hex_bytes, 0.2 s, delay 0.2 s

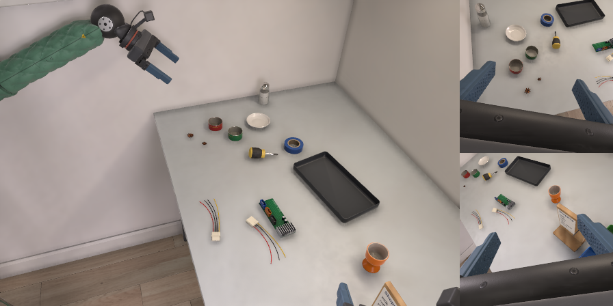R 227 521 241, 18 60 78, 95 9 -29, 110. L -170 550 964, 76 65 -5, -7 0 -100, 110. Camera 804, 0 68 74, 100 -1 0

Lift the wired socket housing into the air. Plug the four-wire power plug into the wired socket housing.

8427748A48637F97995D182B8D98477677FB87F64F
